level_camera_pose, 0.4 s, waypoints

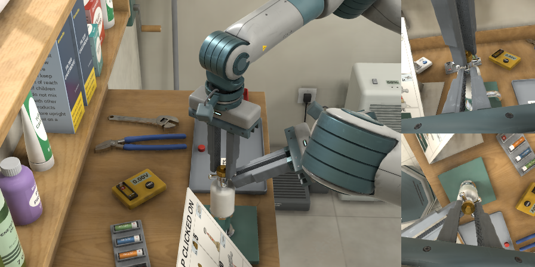R 38 729 800, 0 100 0, -83 0 55, 25. L 69 758 801, -90 42 -3, -4 0 100, 10. Base. Camera 1775, -1 62 78, 100 1 0
R509682450500600500417500555025 L517689450410542497496500600010 B500500500

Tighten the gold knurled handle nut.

R510682450500600500417500556040 L517689450409542497496500600000
